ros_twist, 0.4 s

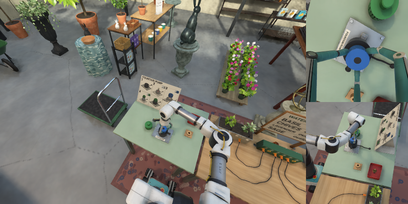R 474 138 91, 0 0 -100, 100 -6 0, 50, tips 0 -29 198, 27 15 199, -29 17 198. Base. Camera 27 28 1107, 54 25 -80, 43 -90 0

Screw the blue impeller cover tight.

twist: {linear: {x: 0.003, y: 0.003, z: -0.001}, angular: {x: 0.00, y: 0.00, z: -1.96}}
gripper: {position: 0.035}
thumb: {thumb_x: 0.000, thumb_y: -0.003, thumb_z: 0.001}
index: {index_x: 0.000, index_y: 0.000, index_z: 0.000}
middle: {middle_x: 0.000, middle_y: 0.000, middle_z: 0.000}
cmd_vel: {linear: {x: 0.000, y: 0.000}, angular: {z: 0.000}}
